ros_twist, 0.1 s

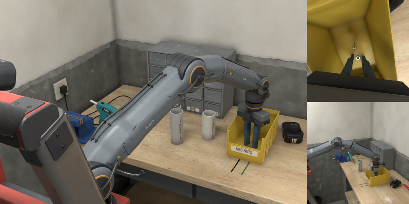R 760 -243 28, 0 0 -100, -43 -90 0, 30. Camera -557 -566 894, 77 45 -45, 49 -87 -5

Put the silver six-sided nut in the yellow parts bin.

twist: {linear: {x: 0.000, y: 0.000, z: 0.049}, angular: {x: 0.00, y: 0.00, z: 0.00}}
gripper: {position: 0.030}
